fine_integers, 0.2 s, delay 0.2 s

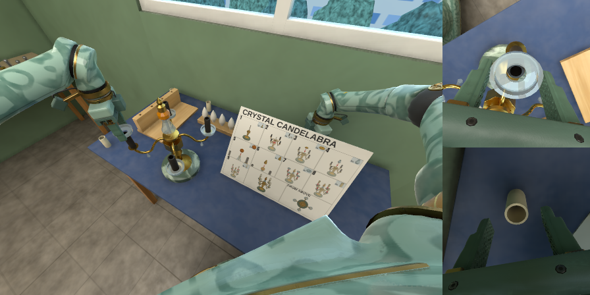R 437 -579 77, 0 0 -100, -96 29 0, 58. L 582 128 267, -1 -1 -100, 100 -5 0, 57. Base. Head -22 51. Camera 123 -28 633, 59 -23 -77, -37 -93 0
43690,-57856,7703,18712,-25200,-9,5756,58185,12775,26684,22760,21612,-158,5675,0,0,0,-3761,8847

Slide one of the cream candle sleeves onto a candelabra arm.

43687,-57854,7706,18713,-25200,-8,5756,58188,12784,25989,22756,21612,-155,4683,0,-4,0,-3756,8847
